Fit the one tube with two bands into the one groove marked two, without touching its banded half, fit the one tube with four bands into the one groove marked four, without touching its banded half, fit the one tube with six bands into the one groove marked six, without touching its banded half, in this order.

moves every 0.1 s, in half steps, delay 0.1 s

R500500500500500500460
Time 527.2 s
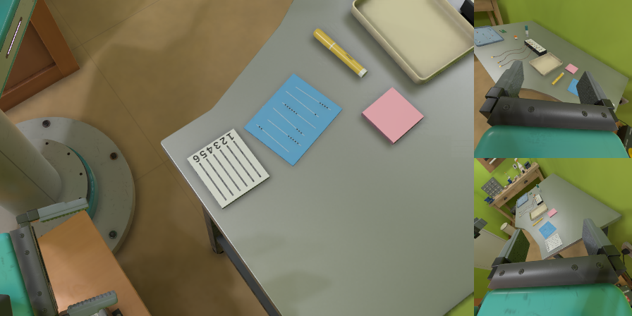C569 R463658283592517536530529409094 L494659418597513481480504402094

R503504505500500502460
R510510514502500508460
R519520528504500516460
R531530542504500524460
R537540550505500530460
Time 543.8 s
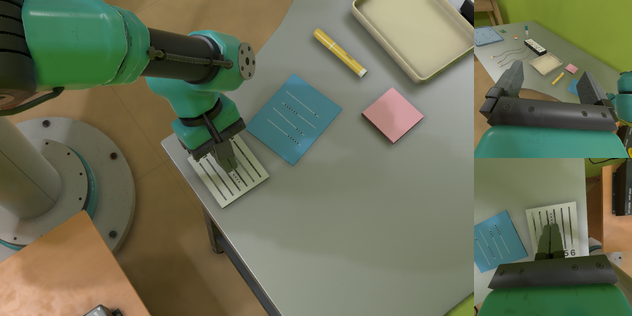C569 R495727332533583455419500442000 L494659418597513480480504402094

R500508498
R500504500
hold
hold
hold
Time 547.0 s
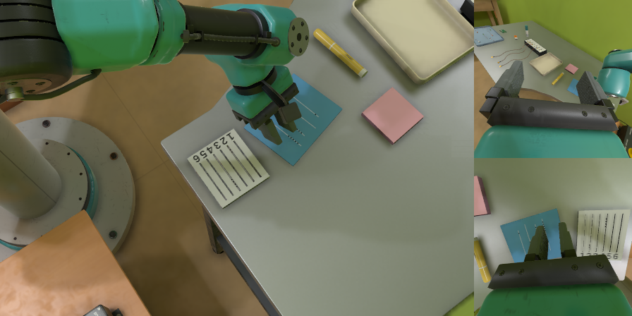C569 R523722348538583460429499430023 L494659418597513481480504402094

R567522537502488500500
R539528523500492500500
R517526510500494498500
R505518503
R500510500
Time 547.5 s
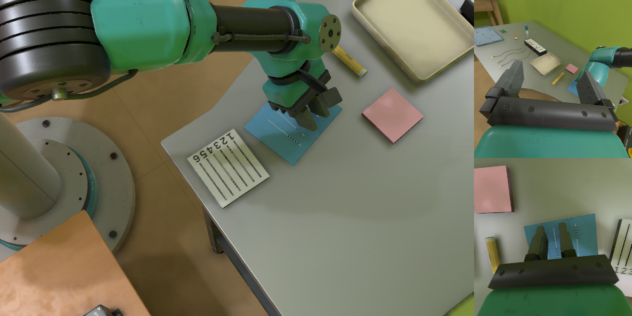C569 R532728353541583463434500425023 L494659418597513481480504402094

hold
hold
hold
R500502500500500500487
R500506500
R500508500
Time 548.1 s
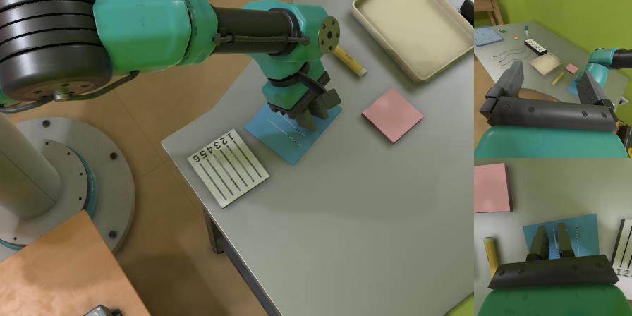C569 R532729353542583463434500425015 L494659418597513481480504402094

R500508500
R500508502502498500500
R500508502
R500506500500500500500
R500504500
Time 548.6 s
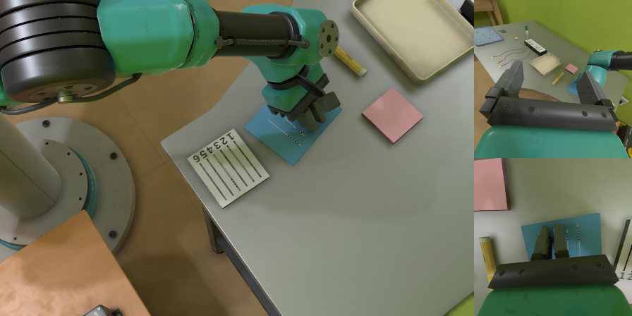C569 R532731353542583464434500424009 L494659418597513481480504402094

R500504500
R500500500
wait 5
R500500500500500500491
hold
hold
hold
R500498500
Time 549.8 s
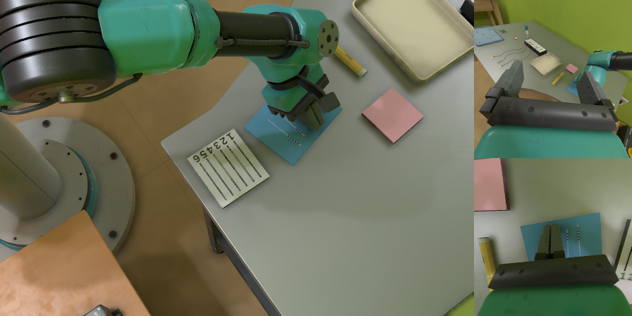C569 R532731353542583464434500425000 L494659418597513481480504402094

R500494500
R500488500
R500480500
R500476500
R500484500
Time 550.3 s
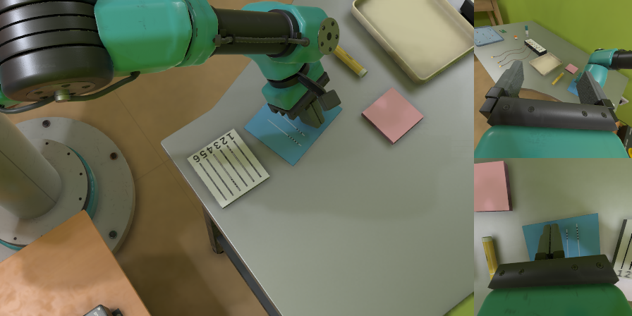C569 R532729353542583464434500425000 L494659418597513481480504402094

hold
hold
R490498492500502500500
R477494481500504500500
R458490465500506500500
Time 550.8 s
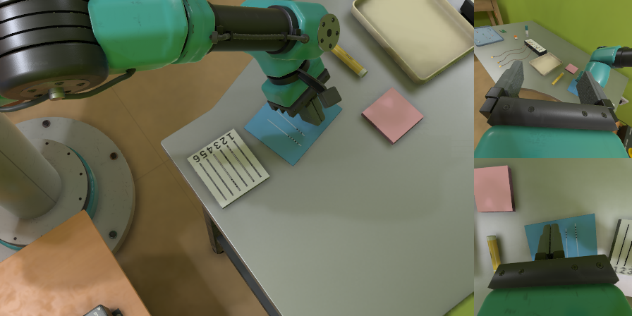C569 R531727353542583464434500425000 L494659418597513481480504402094

R445488452500510500500
R434488444500512502500
R430492443500512502500
R427496440498514500500
R427498440498514500500
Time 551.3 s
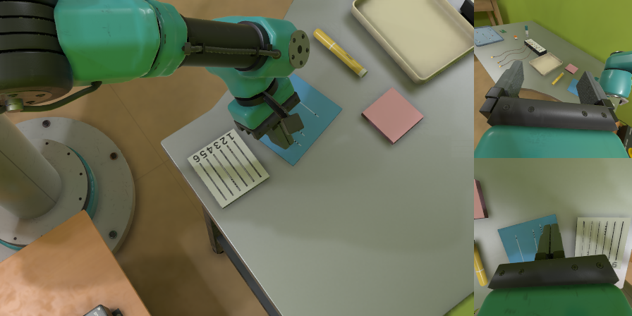C569 R514724339538583460427500432000 L494659418597513480480504402094

R427500440500512502500
R430500441500512502500
R438508450499512502500
R450518459498510500500
R471522476500506500500
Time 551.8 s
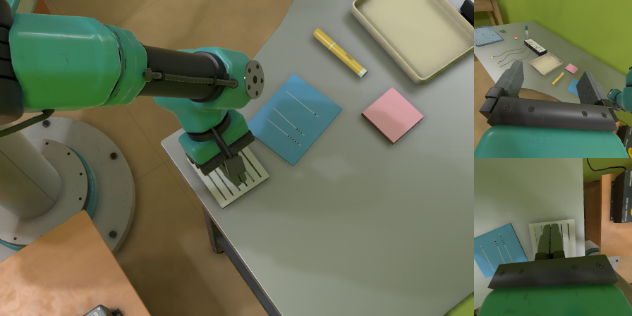C569 R498724325533583456420500440000 L494659418597513480480504402094

R487522491500504500500
R497516497
hold
R500502500500502502500
hold
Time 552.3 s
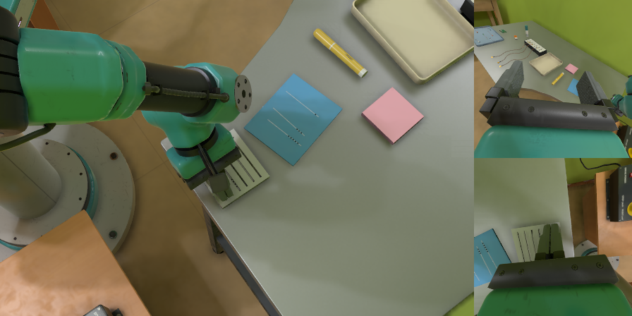C569 R494729322532583455418500442000 L494659418597513481480504402094

R500502500500500500500
hold
hold
hold
R500502500
R500504500
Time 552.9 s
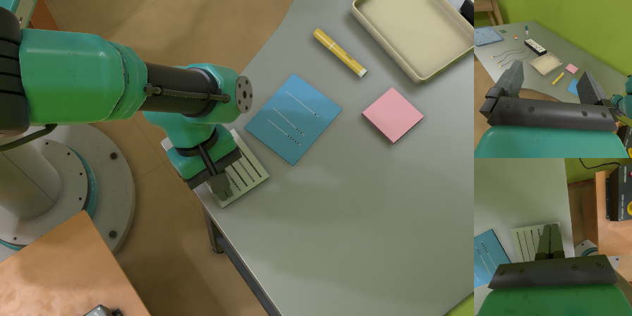C569 R494729322531584455418500443000 L494659418597513481480504402094

R500506500498500499500
R500506500
hold
R500502500
R500500500
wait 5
R500500500500500500510
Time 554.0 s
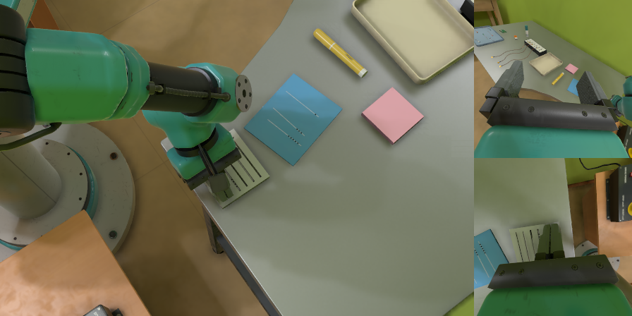C569 R494730322532583454418499443000 L494659418597513481480504402094

R500500500500500500508
hold
hold
hold
hold
R500486500502500500540
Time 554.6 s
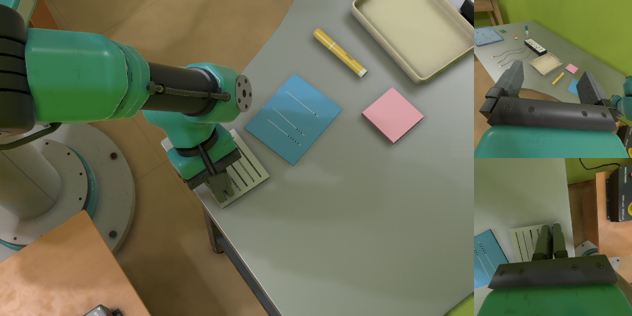C569 R494730322532583454418499443006 L494659418597513481480504402094

R500468500502500500540
R496440507502500501540
R489418515502500501540
R482408525502500501540
R477410533502500501540
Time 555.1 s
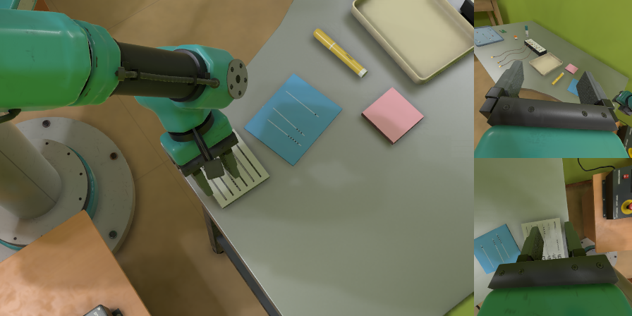C569 R492715324532584455418500443044 L494659418597513481480504402094

R476420535502500501540
R477436531502500501537
R483456523
R489472515
R496484509
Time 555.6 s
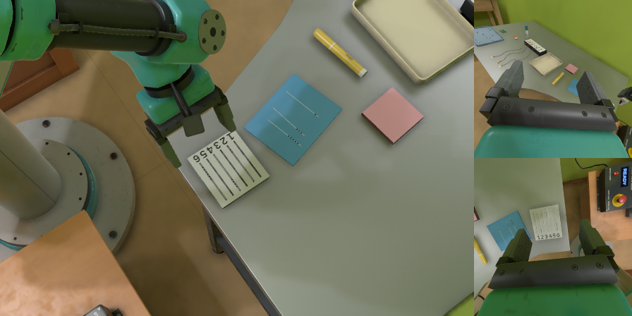C569 R486698332531585457418501442089 L494659418597513481480504402094

R499494502
hold
R500500500
hold
hold
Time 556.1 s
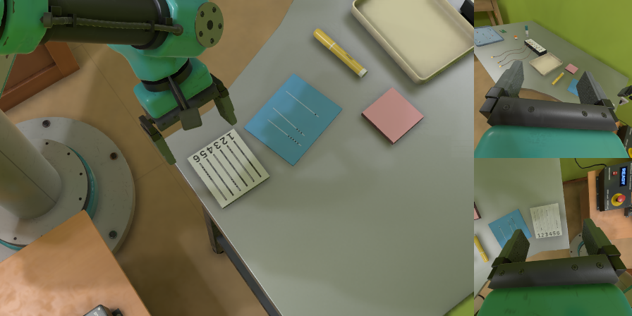C569 R486696333531585457418500442094 L494659418597513481480504402094

hold
hold
hold
hold
hold
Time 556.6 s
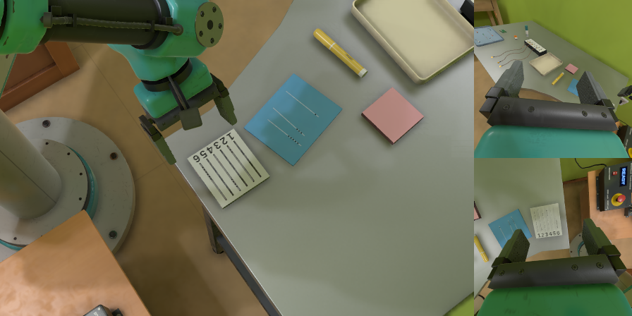C569 R486696333531585457418500442094 L494659418597513481480504402094

done
